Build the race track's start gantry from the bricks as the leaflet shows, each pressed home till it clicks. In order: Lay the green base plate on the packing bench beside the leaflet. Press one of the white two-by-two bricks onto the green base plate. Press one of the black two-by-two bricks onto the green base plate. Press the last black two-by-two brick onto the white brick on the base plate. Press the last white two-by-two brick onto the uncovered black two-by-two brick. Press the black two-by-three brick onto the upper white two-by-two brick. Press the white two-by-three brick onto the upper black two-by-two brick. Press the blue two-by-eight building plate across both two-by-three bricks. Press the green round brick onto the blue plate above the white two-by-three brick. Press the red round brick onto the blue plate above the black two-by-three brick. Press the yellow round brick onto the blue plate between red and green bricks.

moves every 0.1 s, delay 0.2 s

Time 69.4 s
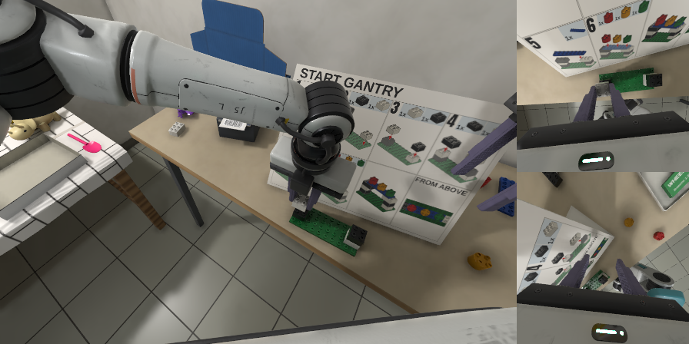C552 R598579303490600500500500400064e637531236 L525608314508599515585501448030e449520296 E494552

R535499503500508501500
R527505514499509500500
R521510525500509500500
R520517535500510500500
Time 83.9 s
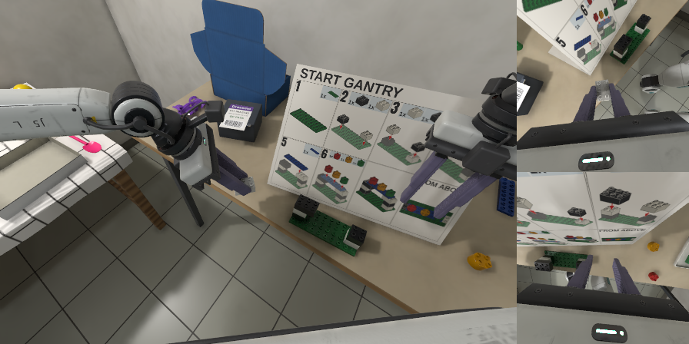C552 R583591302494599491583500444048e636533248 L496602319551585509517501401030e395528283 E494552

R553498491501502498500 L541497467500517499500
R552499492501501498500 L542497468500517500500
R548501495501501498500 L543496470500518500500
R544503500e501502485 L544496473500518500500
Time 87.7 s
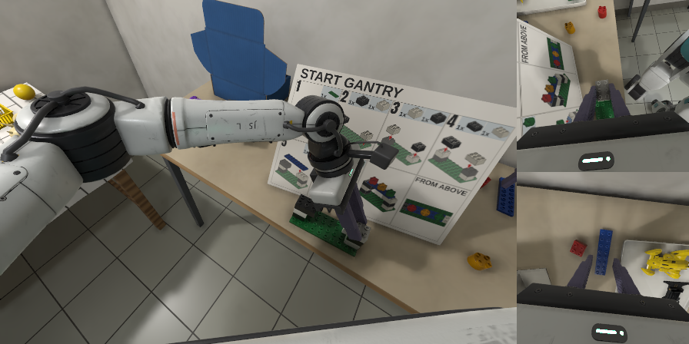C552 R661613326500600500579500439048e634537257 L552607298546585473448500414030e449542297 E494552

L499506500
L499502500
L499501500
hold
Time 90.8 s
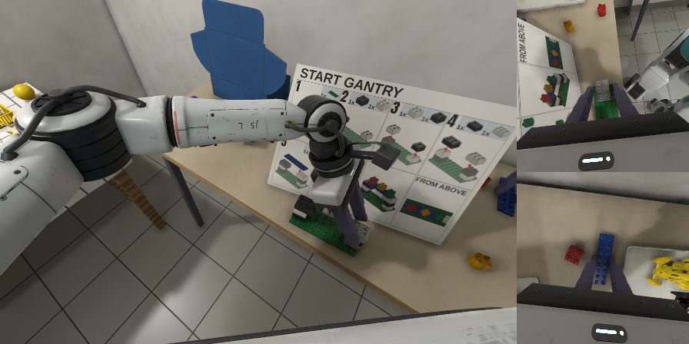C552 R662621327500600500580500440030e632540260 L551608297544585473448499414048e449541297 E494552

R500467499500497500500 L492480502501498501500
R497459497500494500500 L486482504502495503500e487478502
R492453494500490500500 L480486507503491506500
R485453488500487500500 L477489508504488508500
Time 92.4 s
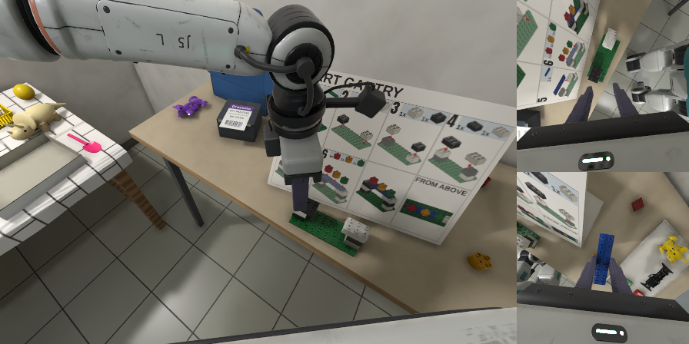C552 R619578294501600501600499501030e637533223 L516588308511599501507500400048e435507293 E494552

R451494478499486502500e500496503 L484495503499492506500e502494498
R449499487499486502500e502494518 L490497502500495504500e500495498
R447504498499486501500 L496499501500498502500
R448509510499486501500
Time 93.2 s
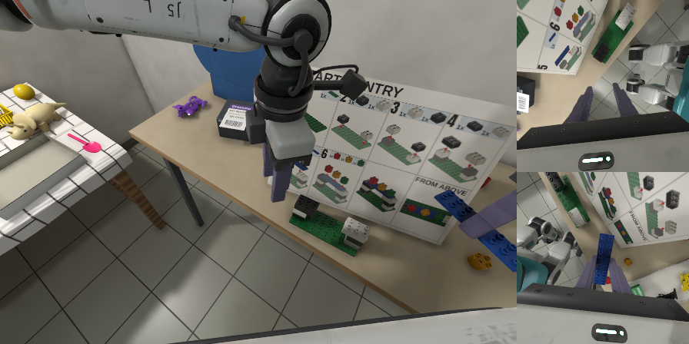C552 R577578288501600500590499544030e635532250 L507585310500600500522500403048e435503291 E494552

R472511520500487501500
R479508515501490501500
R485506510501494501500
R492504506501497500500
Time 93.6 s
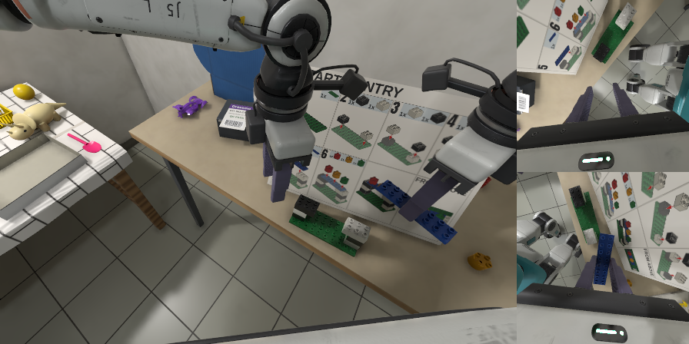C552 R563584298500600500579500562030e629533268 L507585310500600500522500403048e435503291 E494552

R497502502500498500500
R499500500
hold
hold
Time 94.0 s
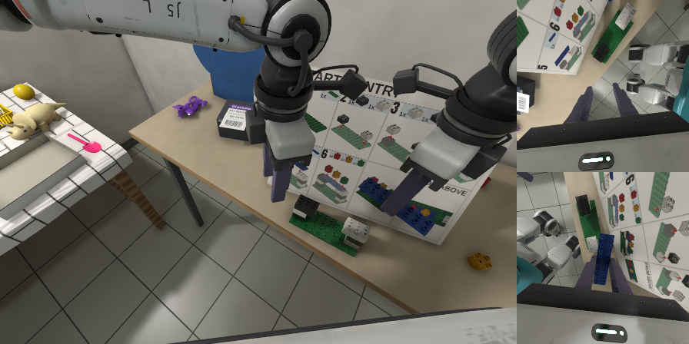C552 R560585300500600500577500564030e628533270 L507585310500600500522500403048e435503291 E494552

B500500503
B500500511
B500500522
R499500501 B500500534
L499500500 B500500545
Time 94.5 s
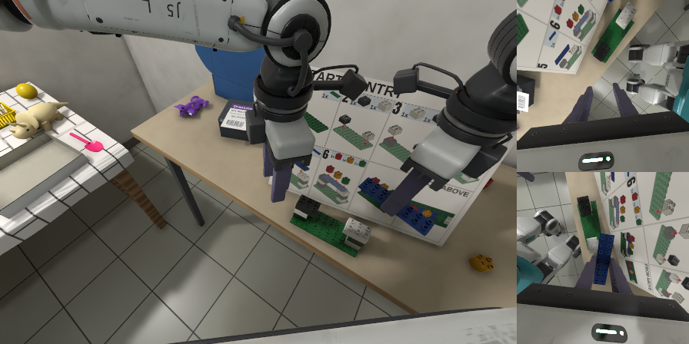C552 R560585300500600500577500564030e627533272 L506585310500600500522500403048e434503291 E494552

B500500555
L499500500 B500500563
B500500569
B500500573
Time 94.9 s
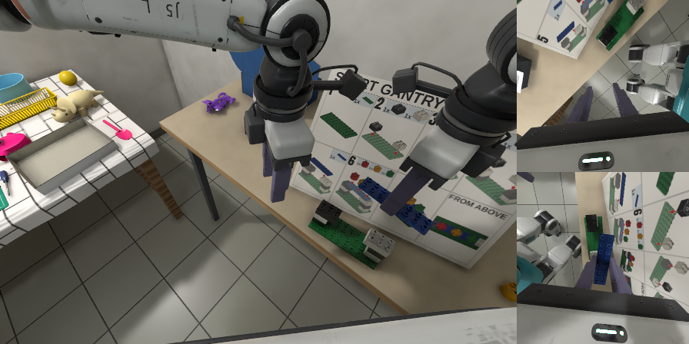C552 R560585300500600500577500564030e627533271 L506585310500600500522500403048e435503291 E494552

R499500500 B500500576
B500500577
B500500576
R500500500501500500500 B500500573
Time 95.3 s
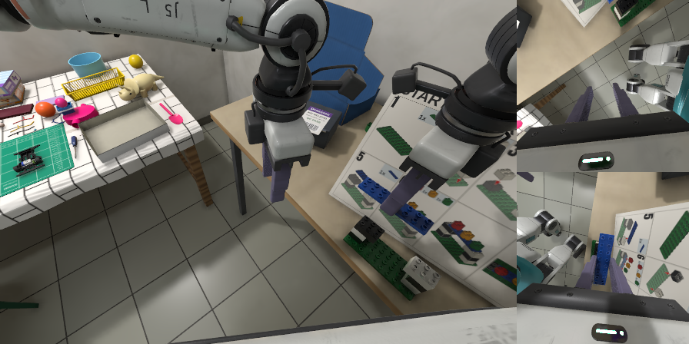C552 R560585300500600500577500564030e626533275 L506585310500600500522500403048e433503289 E494552

L500500500 B500500568
B500500562
B500500554
R501500500 B500500544
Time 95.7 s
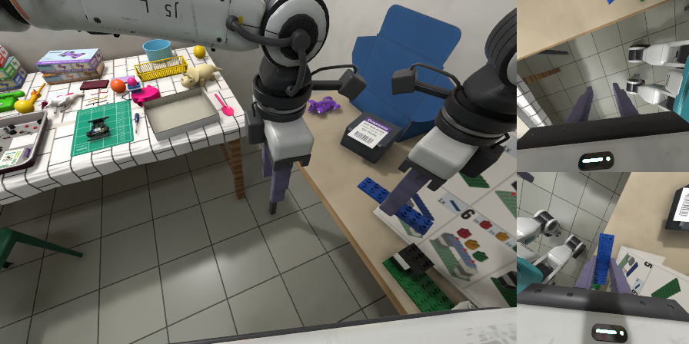C552 R560585300500600500577500564030e627533271 L506585310500600500522500403048e435503291 E494552

B500500533
L501500500 B500500523
R501500499 B500500511
L501500500 B506500502
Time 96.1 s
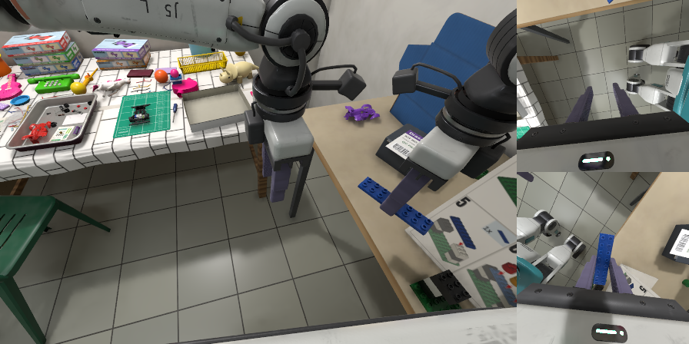C552 R560585300500600500577500564030e628533271 L506585310500600500522500403048e435503291 E494552

B520500499
B536500500
B546500500
B548500500
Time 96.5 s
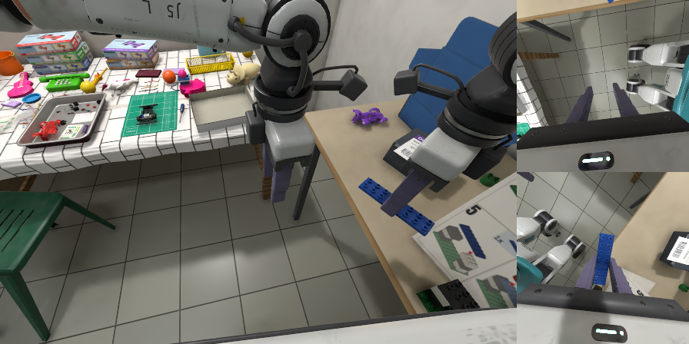C552 R560585300500600501577499564030e627533273 L507585310500600501522501403048e435504295 E494552

B541500500
R500499499 B527500500
B510500500
B500500497
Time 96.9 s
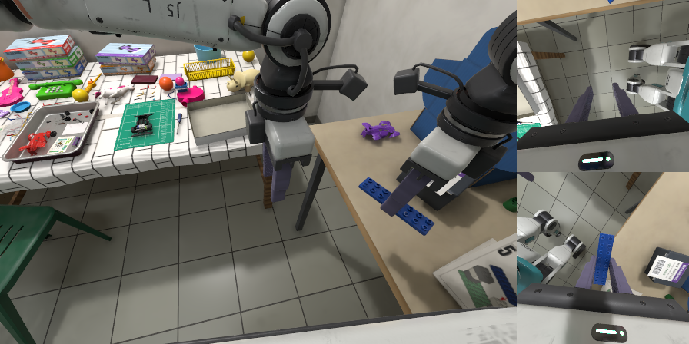C552 R560585300500600500577500564030e628533271 L507585310500600500522500403048e435503292 E494552

B498500491
B499500485
B501500478
B502500472
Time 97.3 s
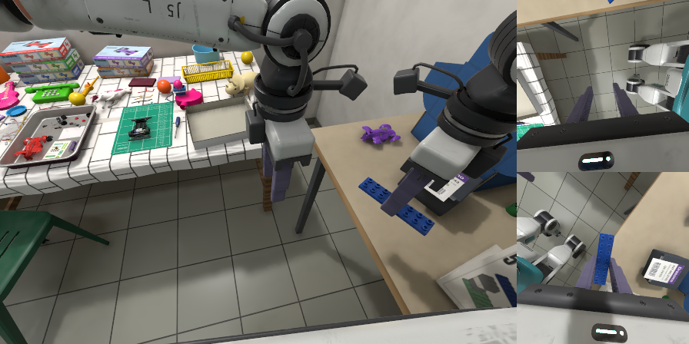C552 R560585300500600501577500564030e628533269 L507585310500600500522500403048e436503292 E494552

R501500499 B502500467
L501500500 B502500461
B502500456
B502500451
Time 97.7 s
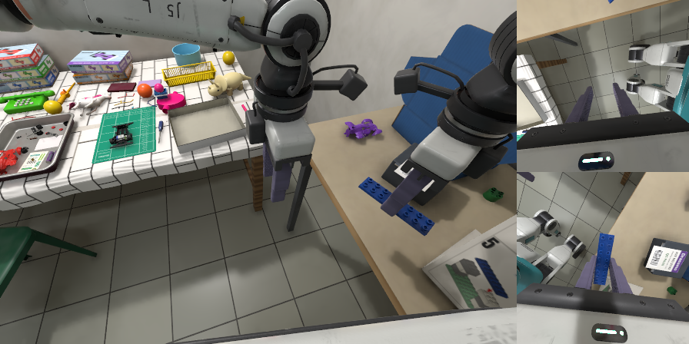C552 R561585300500600500577500564030e629533268 L507585310500600500522500403048e437503293 E494552

R500500500499501500500 B502500446
B502500441
R501500500500500500500 B502500436
B503500432
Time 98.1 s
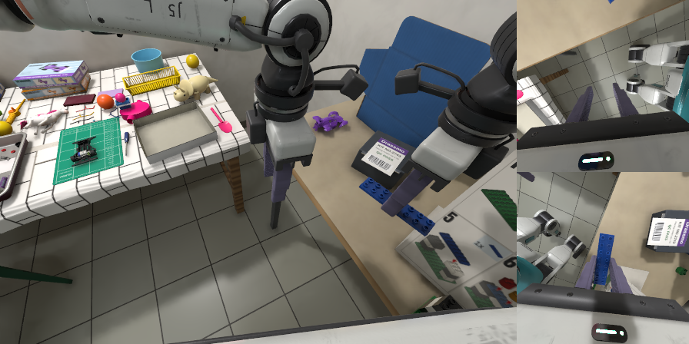C552 R560585300500600500577500564030e628533270 L507585310500600500522500403048e436503291 E494552

L501500500 B503500429
B503500427
B503499424
B503499421
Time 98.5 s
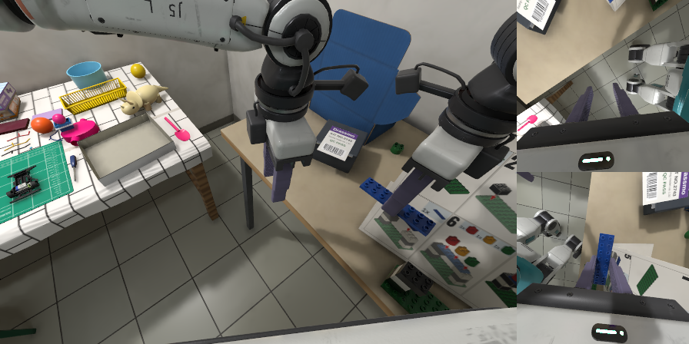C552 R561585300500600500577500564030e628533270 L507585310500600500522500403048e436503291 E494552

B503500419
B503500417
B503500416
B503500416
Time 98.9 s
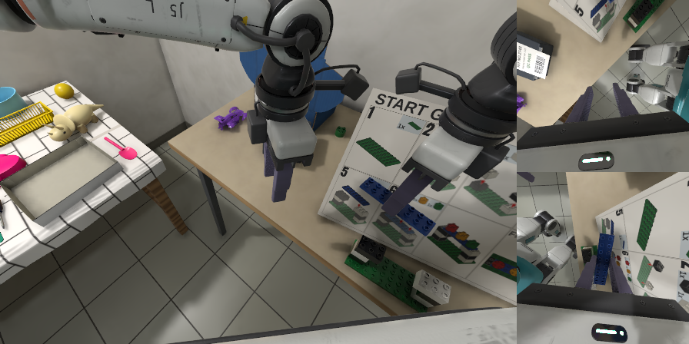C552 R561585300500600500577500564030e630533266 L507585310500600500522500403048e438503294 E494552

B503500416
B503499416
B503499417
B503500418
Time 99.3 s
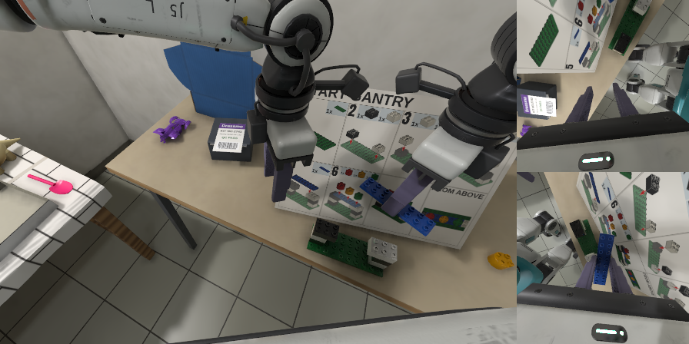C552 R561585300500600500577500564030e630533266 L507585310500600500522500403048e438503294 E494552

B503500419
B503500422
B503500425
B503500427
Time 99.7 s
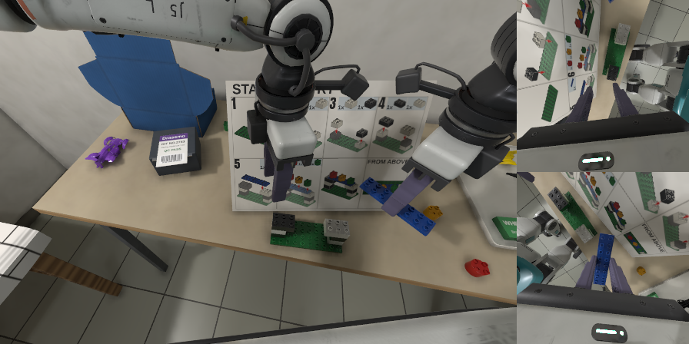C552 R561585300500600500577500564030e630533266 L507585310500600500522500403048e438503294 E494552

B503500430
B502500434
B502500438
B502500443
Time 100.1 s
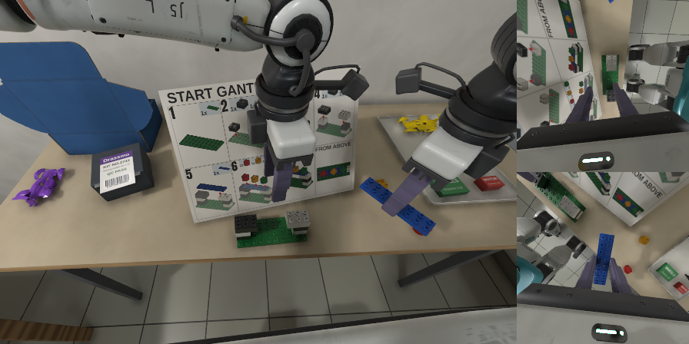C552 R561585300500600500577500564030e629533267 L507585310500600500522500403048e438503293 E494552

B502500447
R499500500 L499500500 B502499452
B502499458
B501500463
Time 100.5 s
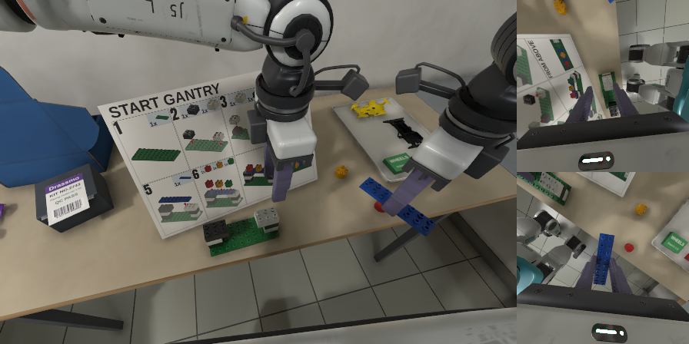C552 R561585300500600500577500564030e628533270 L507585310500600500522500403048e436503292 E494552

B501501468
B501500474
B501500481
B501500487
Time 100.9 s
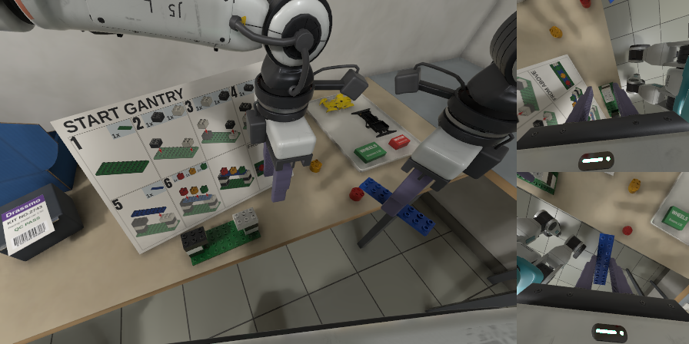C552 R561585300500600500577500564030e628533270 L507585310500600500522500403048e436503292 E494552

R499500501 L499500500 B500500493
hold
hold
hold
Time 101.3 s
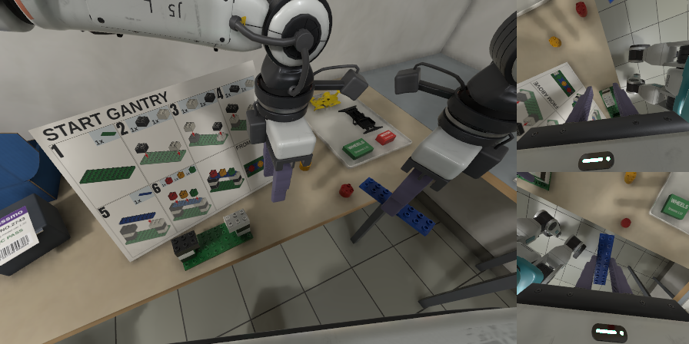C552 R560585300500600500577500564030e628533270 L507585310500600500522500403048e435503292 E494552

L496498501500497500500
L492496502500494500500
L486493503500490499500
R499500500 L481491504500487499500
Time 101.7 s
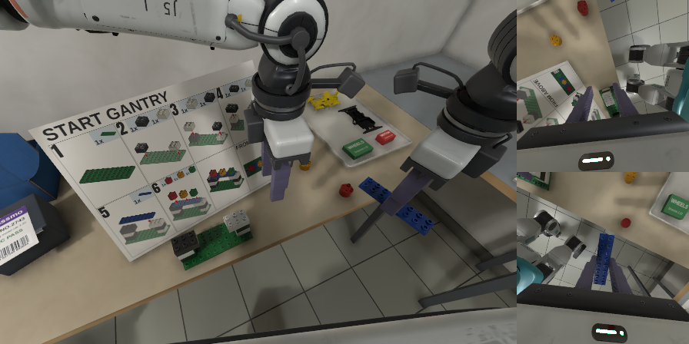C552 R560585300500600500577500564030e628533270 L505584310500600500526500404048e434503291 E494552

R493501499500497500500 L478489505500484499500
R485503497500494500500 L476488505501483500500
R476505496500490500500 L474487505501482500500
R470507495500486500500 L474487506500482500500
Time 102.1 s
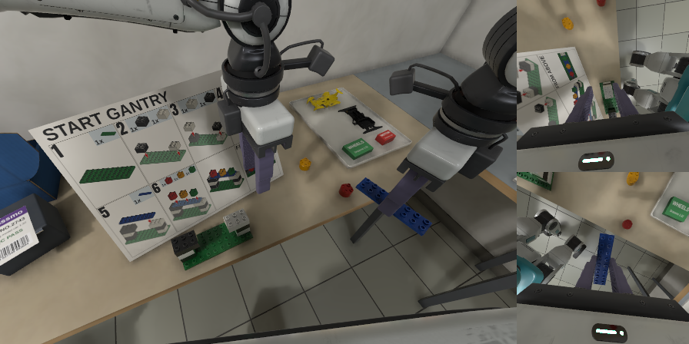C552 R556586299500600500573500569030e626534273 L494579312501600501551500414048e425500288 E494552

R466508494500483500500 L474487506500482499500
R465508494500483501500 L474487507500482499500
R465507494500483501500 L474487507500482500500
R466507494500483500500 L474487507501482500500
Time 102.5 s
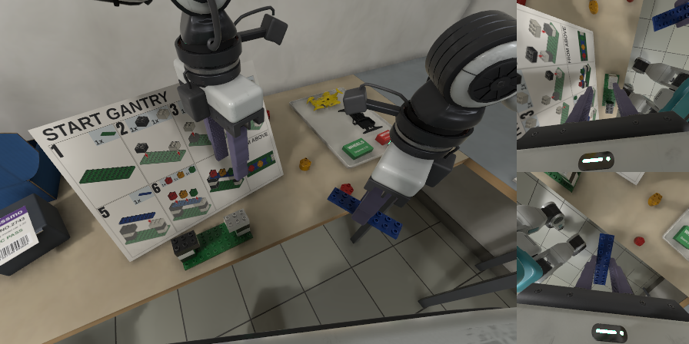C552 R541590297500600500554500584030e616536286 L483573315502600502573499431048e415497283 E494552

R466507495500484500500 L474488507501482500500e483491486
R465507494500484501500 L474488507501482500500
R466508494500483501500e468501520 L475487508501482500500
R466508494500483501500 L474487508500481500500
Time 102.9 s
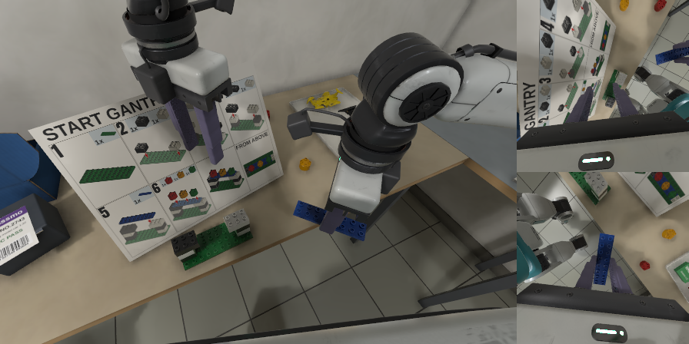C552 R528592294500600500534500594030e602538298 L473568318502600504587500451048e407493278 E494552

R465507494500483501500 L474487508500481500500
R465507494500484500500 L474487508501482500500
R465507494500484500500 L474487508501482500500
R466507494500483501500 L474487508501482500500
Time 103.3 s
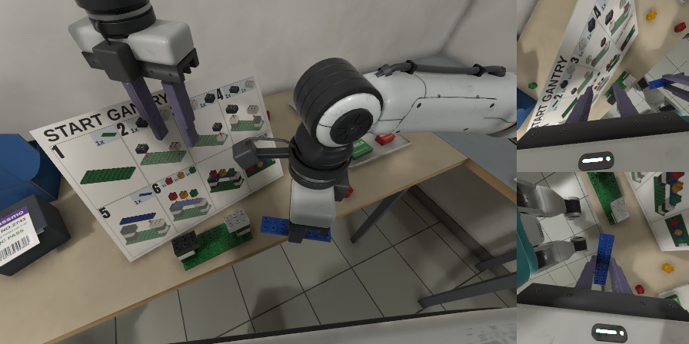C552 R512596292500600500508500600030e586539305 L461563321502600505597500477048e401492272 E494552

R466508494500483501500 L475487509501482500500
R465508495501484501500 L475487509501482501500
R465507494501484501500 L474488508501482501500
R466507494500483501500 L474487508501482500500
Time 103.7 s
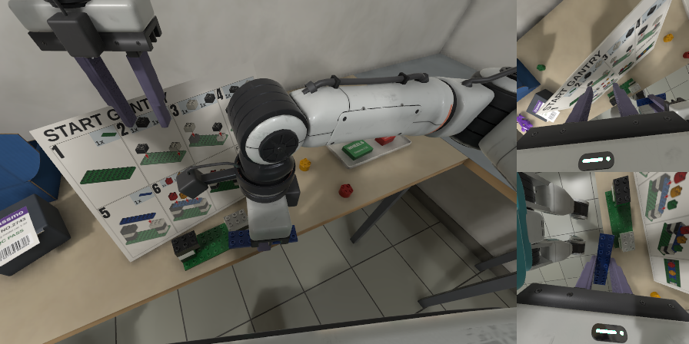C552 R497600289500600500483500599030e569541309 L450557325500600506600500505048e396491268 E494552

R469506495500484500500 L475487509501482500500
R473506496500485500500 L475489509501482501500
R480504497500489501500 L475492508501482501500e499496493
R487503498500494501500 L475495508501482501500
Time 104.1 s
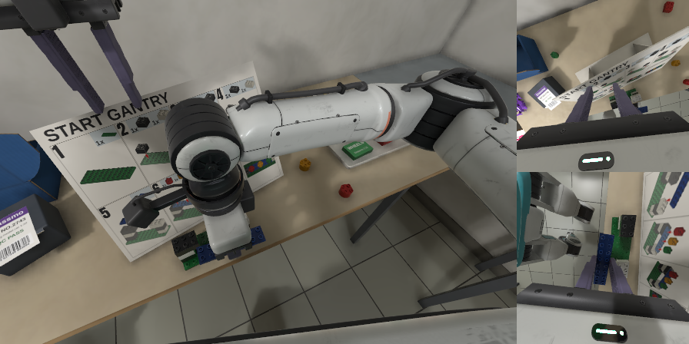C552 R484602287500600500459500591030e555542309 L439552329498600507595500532048e394490265 E494552

R493501499500497501500 L475497509500482501500
L475500509500482501500
R500500500500500500500 L475505509501482501500
L475508508501482501500
